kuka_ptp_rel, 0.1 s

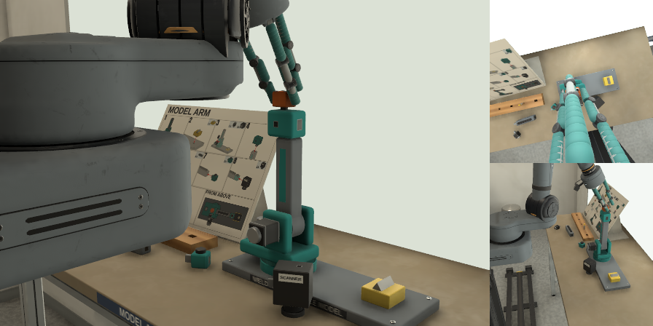R joints -2 -37 1 128 -46 38 28, 550 160 326, 49 0 -87, 43 -87 25, 38. Torso joints 861. Base. Camera -136 -424 373, 69 70 -19, 71 -71 -1

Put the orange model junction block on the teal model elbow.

GRIP(35.0)
